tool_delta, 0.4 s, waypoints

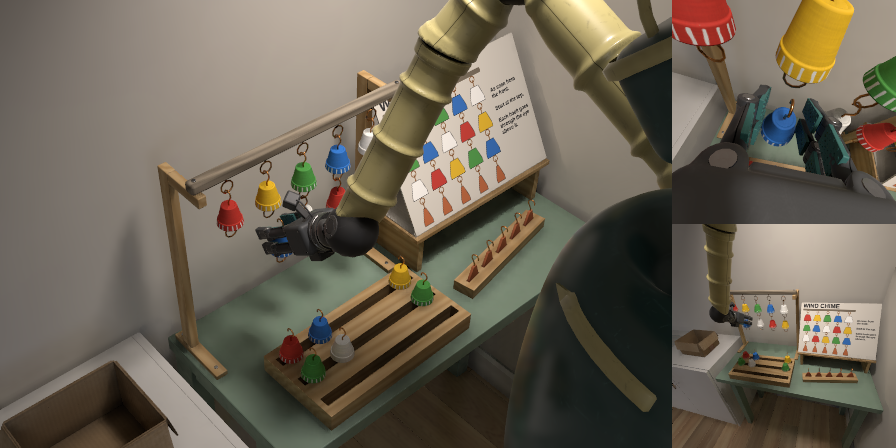R -95 1109 1247, -54 58 61, 75 0 67, 45. Camera 1403, 0 66 75, 100 -1 0

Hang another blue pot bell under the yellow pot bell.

R509498502501499500491
